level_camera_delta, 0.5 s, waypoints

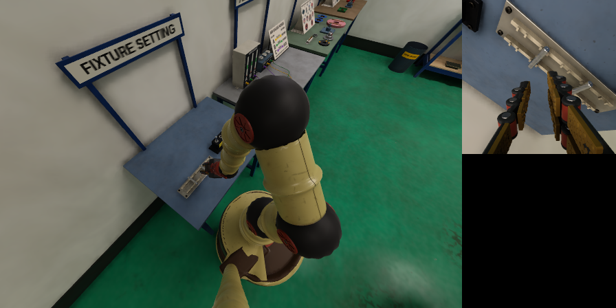R -146 780 390, -49 78 39, -2 44 -90, 24. Camera 889, 0 85 53, 100 0 0

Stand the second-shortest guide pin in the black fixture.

R461538436452564523500
